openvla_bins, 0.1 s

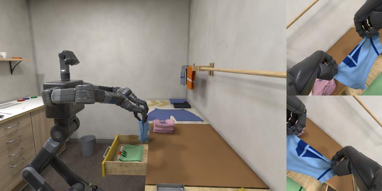R -8 178 1182, 27 95 17, 96 -27 -3, 0, tips 17 44 122, 22 58 125, 4 58 125, -13 53 122, -28 55 110. L 3 145 1361, 25 96 8, -91 21 37, 0, tips 17 -44 122, 21 -59 125, 4 -57 125, -12 -53 122, -27 -55 109. Base. Camera 1390, -1 -98 -18

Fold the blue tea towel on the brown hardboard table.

128 128 128 128 128 128 0 128 128 128 128 128 128 128 128 128 128 128 128 128 128 128 128 128 128 128 128 128 0 128 128 128 128 128 128 128 128 128 128 128 128 128 128 128 128 132 127
